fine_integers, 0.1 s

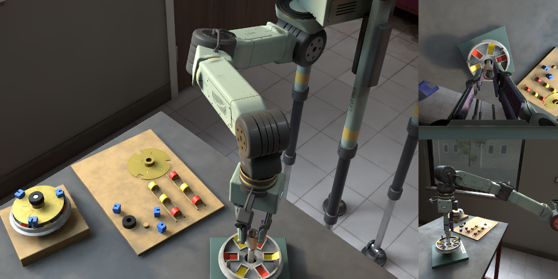R 584 497 962, 0 0 -100, 74 -67 0, 20. Base. Camera 889 1048 1780, -27 -68 -68, -93 37 0
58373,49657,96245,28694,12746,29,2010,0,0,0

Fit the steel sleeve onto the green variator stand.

58373,49657,95345,28701,12739,26,0,6,1,-1
